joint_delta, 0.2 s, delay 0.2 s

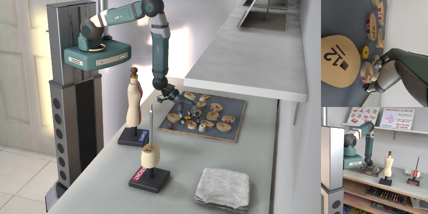R joints -20 61 118 -53 -56, 564 167 28, 60 -31 -74, 47 88 1, 38, tips 15 10 124, 15 83 125, 6 43 74. Torso joints 730. Base. Camera 1542 -1178 861, -60 68 -42, 74 67 3

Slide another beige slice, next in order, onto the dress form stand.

R499513491495501501t500500500i500500500m500500500 B500500500
